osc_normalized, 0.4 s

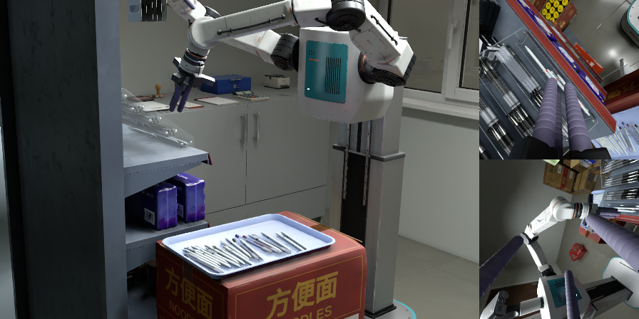R 567 -228 1418, 17 91 -37, 85 -32 -41, 116. L 673 -89 1098, 14 -41 -90, -82 47 -34, 16. Camera 1714 1500 1436, -61 -75 -25, -78 63 2

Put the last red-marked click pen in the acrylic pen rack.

[0.000, 0.000, 0.000, 0.000, 0.000, 0.000, -1.00, -0.453, 0.009, 0.188, 0.000, 0.000, 0.000, 0.72]
